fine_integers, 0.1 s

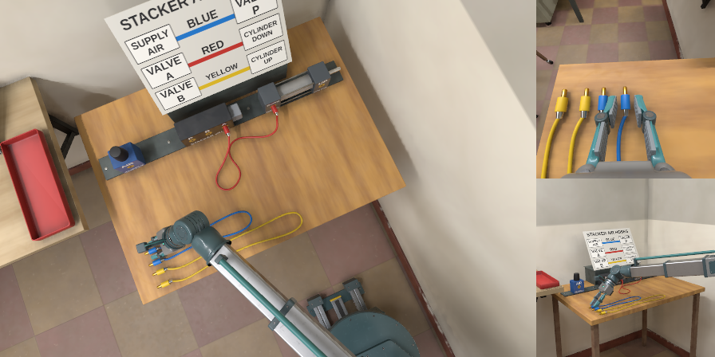R 788 510 22, 0 71 -71, 100 -1 0, 27. Base. Camera 693 171 1090, 14 -6 -99, -41 -91 0
78753,51013,2169,-17651,-17545,-7303,2746,0,0,0

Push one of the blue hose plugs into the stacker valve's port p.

78733,51002,2090,-17657,-17547,-7294,43,-1,0,0
